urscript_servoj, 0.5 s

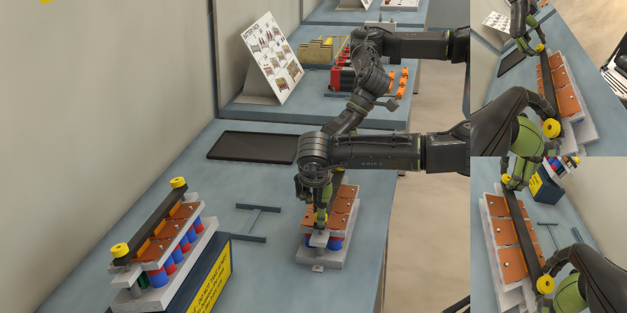R joints 91 9 -94 104 56 -71 70, 433 115 123, 0 -1 -100, 84 54 -1, 36, tips 15 21 124, 24 72 126, 7 73 125, -10 40 66, -22 39 60. L joints 91 65 -95 72 128 -82 -84, 475 381 123, -1 1 -100, -5 100 1, 36, tips 15 -21 124, 24 -72 125, 7 -72 126, -10 -40 66, -22 -39 59. Torso joints 428. Base. Camera 460 1639 822, 14 -90 -40, -99 -14 -4
servoj([1.5877, 0.1508, -1.6392, 1.8131, 0.9702, -1.2428, 1.2161]) # right
rq_move(158) # right
set_thumb([0.015, 0.021, 0.124]) # right
set_index([0.024, 0.072, 0.126]) # right
set_middle([0.007, 0.073, 0.125]) # right
set_ring([-0.010, 0.040, 0.066]) # right
set_little([-0.022, 0.039, 0.060]) # right
servoj([1.5968, 1.1380, -1.6622, 1.2629, 2.2381, -1.4230, -1.4684]) # left
rq_move(160) # left
set_thumb([0.015, -0.021, 0.124]) # left
set_index([0.024, -0.072, 0.125]) # left
set_middle([0.007, -0.072, 0.126]) # left
set_ring([-0.010, -0.040, 0.066]) # left
set_little([-0.022, -0.039, 0.059]) # left
set_torso([0.428])
set_base([0.000, 0.000, 0.0000])

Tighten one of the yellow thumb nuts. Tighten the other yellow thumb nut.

servoj([1.6208, 0.2392, -1.6886, 1.6209, 1.6351, -0.8161, -0.0379]) # right
set_little([-0.021, 0.039, 0.059]) # right
servoj([1.6608, 1.3836, -1.7319, 1.6932, 1.8712, -0.9096, -0.4970]) # left
set_thumb([0.015, -0.022, 0.124]) # left
set_ring([-0.010, -0.040, 0.065]) # left
set_little([-0.021, -0.039, 0.059]) # left
set_torso([0.429])
set_base([0.000, 0.000, -0.0001])
